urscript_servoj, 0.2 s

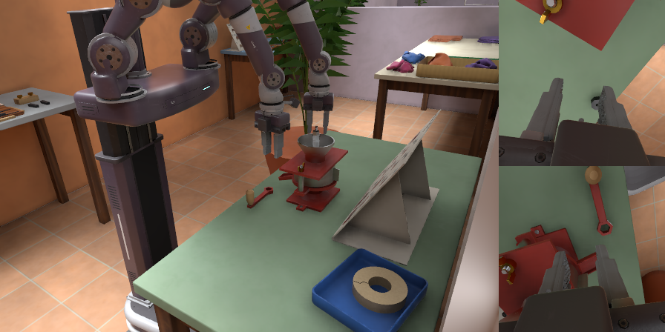R joints -34 36 36 84 0 25 139, 392 38 171, 0 0 -100, -97 25 0, 32. L joints 12 37 36 83 1 25 -91, 455 272 168, 0 -1 -100, -98 -21 0, 42. Torso joints 838. Base. Camera 803 -874 622, -43 79 -44, 89 46 -4
servoj([-0.6008, 0.6270, 0.6234, 1.4583, -0.0060, 0.4302, 2.4342]) # right
rq_move(169) # right
servoj([0.2091, 0.6393, 0.6248, 1.4437, 0.0155, 0.4299, -1.5834]) # left
rq_move(142) # left
set_torso([0.838])
set_base([0.000, 0.000, 0.0000])

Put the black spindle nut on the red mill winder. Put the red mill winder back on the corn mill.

servoj([-0.6557, 0.6786, 0.6802, 1.4656, 0.0178, 0.3228, 2.3724]) # right
servoj([0.3112, 0.6460, 0.6681, 1.4748, 0.0012, 0.3538, -1.2851]) # left
set_base([0.000, 0.000, 0.0002])
